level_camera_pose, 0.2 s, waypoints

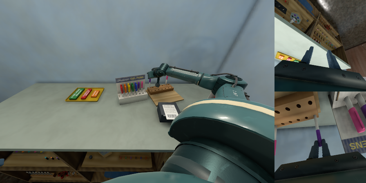R 109 344 684, -24 61 75, -95 0 -31, 12. L -468 356 90, -21 90 37, -86 0 -50, 46. Base. Head -40 36. Camera 494, 0 58 81, 100 0 0
R527586421476561575405500469012 L383589273479590537414500450046 B500500500 E500500

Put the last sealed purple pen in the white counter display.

R527586421476561575405500469009
